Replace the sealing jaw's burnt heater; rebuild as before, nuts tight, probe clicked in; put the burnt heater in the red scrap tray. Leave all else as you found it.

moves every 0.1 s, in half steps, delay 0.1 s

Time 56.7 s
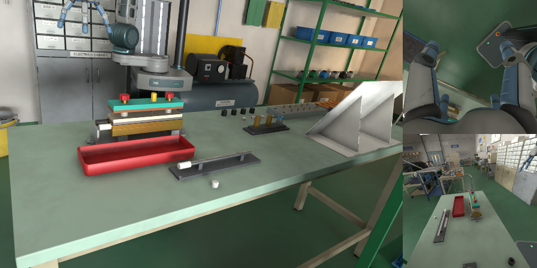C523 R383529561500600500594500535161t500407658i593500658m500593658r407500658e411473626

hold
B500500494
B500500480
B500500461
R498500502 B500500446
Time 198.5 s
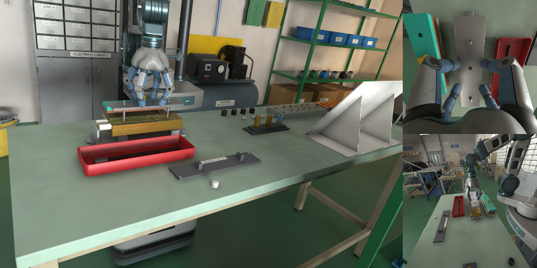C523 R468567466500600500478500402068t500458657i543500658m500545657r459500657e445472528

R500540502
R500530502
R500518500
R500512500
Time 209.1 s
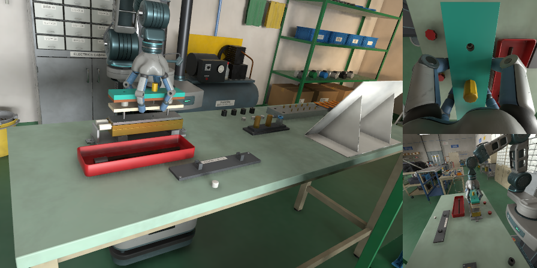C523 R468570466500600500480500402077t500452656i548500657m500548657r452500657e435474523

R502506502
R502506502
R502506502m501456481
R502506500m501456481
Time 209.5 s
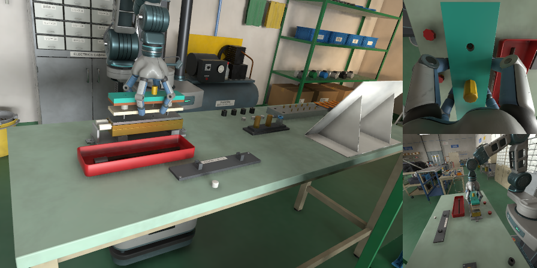C523 R468572466500600500480500402077t500452656i548500657m500548657r452500657e436475522

R502506502m501456481
R502506502m501456481
R502506502t500527492m501456481
R502506500m501456481
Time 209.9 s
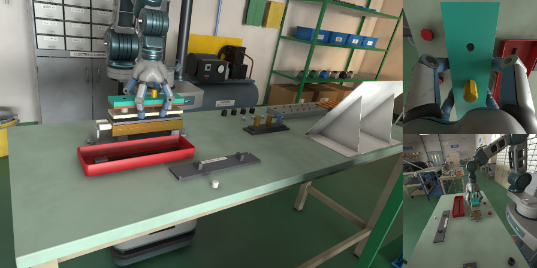C523 R468575466500600500480500402077t500452656i548500657m500548657r452500657e436475521

R502506500m501456481
R502506502m501456481r542500483
R502504502m501456481
Rm501456481
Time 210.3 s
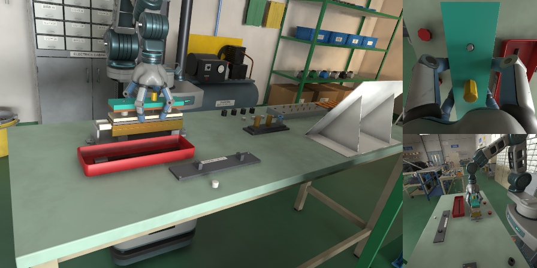C523 R468577466500600500480500402077t500452656i548500657m500548657r452500657e437475520

Rm502456481
Rm502456481
Rm502456481
R502500502t500521495i466500489m501466488r533500489
Rt500507499i488500498m500488498r512500498
Rt500499500i501500500m500501500r499500500
Rt500497500i503500500m500503500r497500500
R502498502t500496500i505500500m500504500r496500500
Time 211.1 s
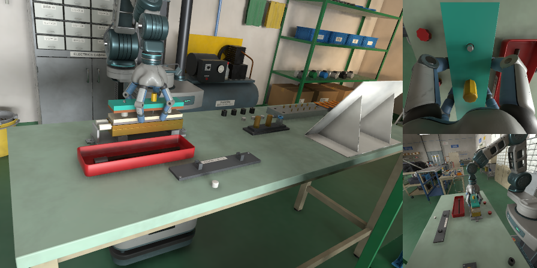C523 R468578466500600500480500402081t500450657i550500657m500550657r450500657e437475520

R500478502t500489500i511500500m500511500r489500500
R500454502t500488501i512500500m500512500r488500500
R498428500t500492501i508500500m500508500r492500500
R498414500500498500500t500498500i502500500m500502500r497500500
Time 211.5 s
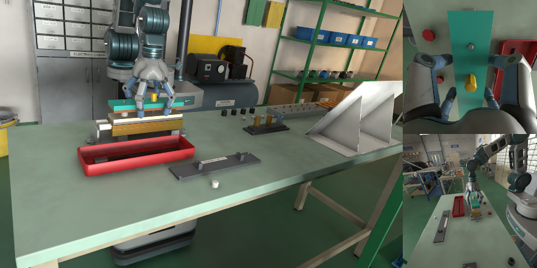C523 R468571466500600500480500402102t500439657i560500658m500560658r440500657e436475522

R493420503502476500500t500501500
R484434510502450500500r501500500
R476462513500426502500t500501500
R469484516500410502500
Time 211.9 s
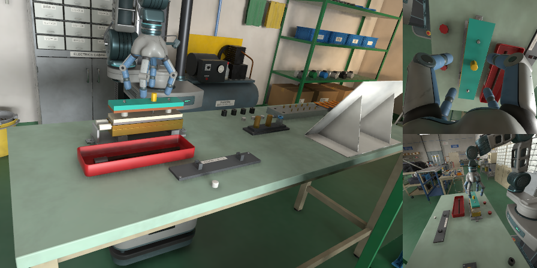C523 R466556467501600500504500400103t500439657i561500658m500561658r439500657e432473528

R469500518502402502500
R467502517502398500500
R467502517500398500500
R467502517500400500500
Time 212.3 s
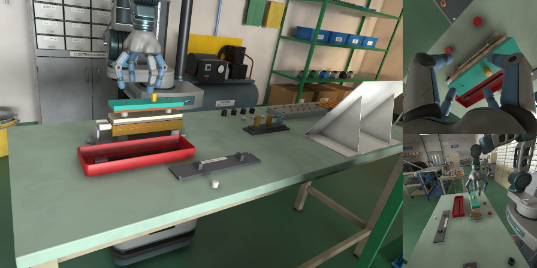C523 R459555471500600500568500427103t500439657i561500658m500561658r439500657e429472533

R469504518500400500500
R469504518500398500500
R467502517500398502500
R467502515500400502500
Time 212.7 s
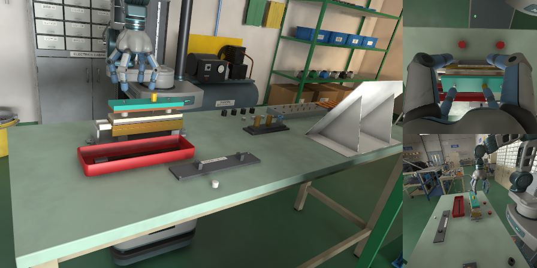C523 R452556474501600500600499491103t500439657i561500658m500561658r439500657e426472538

R469506516500400502500
R469510518500400500500
R469516518500398500500
R467522517500400500500
